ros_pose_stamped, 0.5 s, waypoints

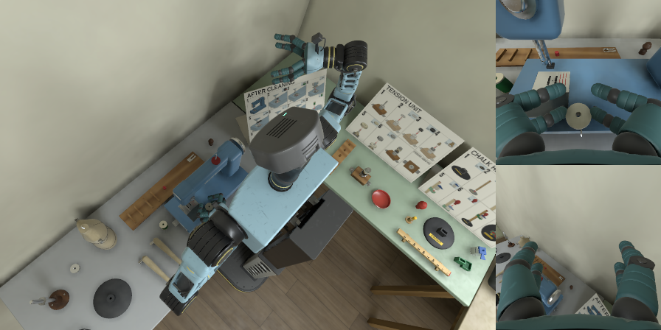R 303 -266 619, 78 56 -28, 61 -79 10, 112, tips 19 -66 131, 19 66 131, -19 66 131, -19 -66 131. L 252 96 79, 87 -2 -48, -2 -100 0, 29, tips 19 23 109, 19 -22 109, -19 -22 109, -19 23 109. Base. Camera -2 308 1290, 18 -35 -92, -73 -68 12
right_pose: {position: {x: 0.3034, y: -0.2661, z: 0.6189}, orientation: {x: -0.748, y: -0.284, z: -0.579, w: 0.156}}
right_gripper: {position: 0.1117}
right_thumb: {thumb_x: 0.0186, thumb_y: -0.0659, thumb_z: 0.1312}
right_index: {index_x: 0.0186, index_y: 0.0657, index_z: 0.1312}
right_middle: {middle_x: -0.0186, middle_y: 0.0657, middle_z: 0.1312}
right_ring: {ring_x: -0.0186, ring_y: -0.0657, ring_z: 0.1312}
left_pose: {position: {x: 0.2522, y: 0.0965, z: 0.0791}, orientation: {x: 0.862, y: -0.008, z: 0.507, w: 0.005}}
left_gripper: {position: 0.0288}
left_thumb: {thumb_x: 0.0186, thumb_y: 0.0226, thumb_z: 0.1090}
left_index: {index_x: 0.0186, index_y: -0.0224, index_z: 0.1090}
left_middle: {middle_x: -0.0186, middle_y: -0.0221, middle_z: 0.1094}
left_ring: {ring_x: -0.0186, ring_y: 0.0229, ring_z: 0.1092}
base: {forward: 0.0000, left: 0.0000, turn_left: 0.000}

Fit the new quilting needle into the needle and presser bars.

right_pose: {position: {x: 0.3032, y: -0.2661, z: 0.6190}, orientation: {x: -0.748, y: -0.285, z: -0.579, w: 0.156}}
left_pose: {position: {x: 0.2711, y: 0.0934, z: 0.0769}, orientation: {x: 0.829, y: -0.006, z: 0.559, w: 0.007}}
left_gripper: {position: 0.0292}
left_thumb: {thumb_x: 0.0186, thumb_y: 0.0229, thumb_z: 0.1088}
left_index: {index_x: 0.0186, index_y: -0.0219, index_z: 0.1090}
left_middle: {middle_x: -0.0186, middle_y: -0.0197, middle_z: 0.1073}
left_ring: {ring_x: -0.0186, ring_y: 0.0203, ring_z: 0.1081}
